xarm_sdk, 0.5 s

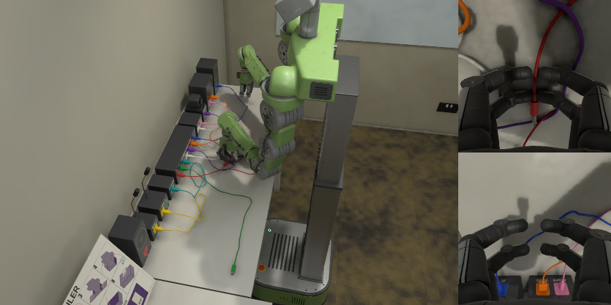R 356 -521 925, 0 0 -100, -1 100 0, 14, tips 19 -15 131, 18 15 131, -18 15 131, -18 -15 131. L 347 -77 848, 0 0 -100, -94 34 0, 7, tips 19 12 130, 18 -11 131, -18 -11 131, -18 11 131. Base. Camera -31 1261 2249, 20 -69 -70, -97 -24 -4
right.set_servo_cartesian([355.6, -521.5, 925.0, -179.8, 0.3, -179.6])
right.set_gripper_position(95)
right.move_thumb(18.8, -15.0, 131.0)
right.move_index(18.4, 15.1, 130.5)
right.move_middle(-18.4, 14.9, 130.8)
right.move_ring(-18.4, -14.9, 130.6)
left.set_servo_cartesian([346.7, -76.8, 848.4, 179.9, 0.1, -110.1])
left.set_gripper_position(45)
left.move_thumb(18.8, 11.8, 130.4)
left.move_index(18.4, -10.9, 130.9)
left.move_middle(-18.4, -10.6, 130.8)
left.move_ring(-18.4, 10.9, 130.9)
base.move(0.0, 0.0, 0.0)

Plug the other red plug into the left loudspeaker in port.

right.set_servo_cartesian([355.6, -521.2, 925.1, -179.8, 0.3, -179.6])
right.set_gripper_position(99)
right.move_thumb(18.8, -14.9, 130.3)
right.move_index(18.4, 15.1, 130.2)
right.move_middle(-18.4, 15.2, 130.3)
right.move_ring(-18.4, -15.4, 130.4)
left.set_gripper_position(0)
left.move_thumb(18.8, 4.5, 130.8)
left.move_index(18.4, -1.4, 130.8)
left.move_middle(-18.4, -9.4, 130.6)
left.move_ring(-18.4, 9.7, 130.7)
base.move(0.1, 0.0, 0.0)
